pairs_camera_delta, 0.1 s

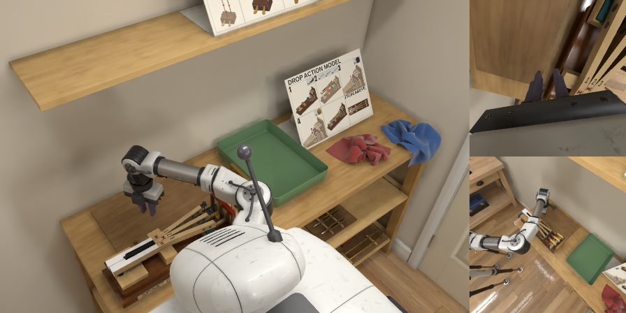R -271 169 1425, 1 71 70, 93 24 -26, 22. Base. Camera 2093, 1 -73 -68

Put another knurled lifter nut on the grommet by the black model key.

position x=-22 y=+19 z=+8 rotation rx=-0.4 ry=-7.6 rz=-6.5
